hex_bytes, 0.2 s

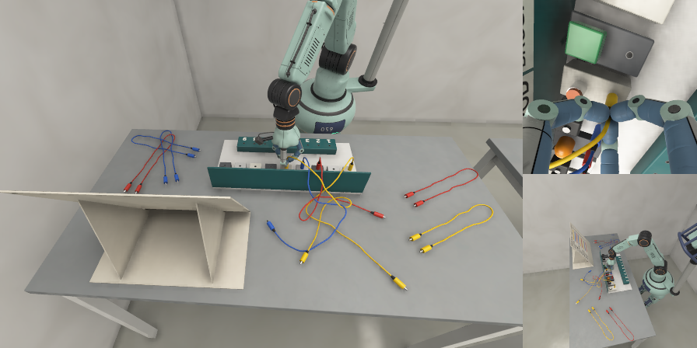R 77 619 612, 7 99 -10, 27 7 96, 3, tips 0 -9 132, 8 5 133, -8 5 133. Base. Camera 688, -2 74 67, 100 2 0

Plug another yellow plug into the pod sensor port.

8007F4793800800800BDA8006808AB9998E58D26688E68D1800800800
